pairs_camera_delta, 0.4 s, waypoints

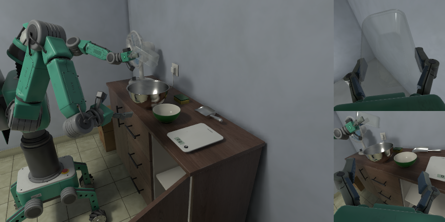R -198 -26 894, 42 -34 84, 82 54 -19, 116. L -134 -327 1233, 87 -2 -49, 44 -38 81, 98. Base. Camera 1333, 0 -90 -44

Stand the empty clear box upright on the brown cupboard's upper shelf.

R: position x=+0 y=+0 z=+0 | L: position x=+1 y=-7 z=-3 rotation rx=-0.1 ry=-0.1 rz=+0.2 grip=-8 | base forward=+0 left=+1 turn_left=+0.0
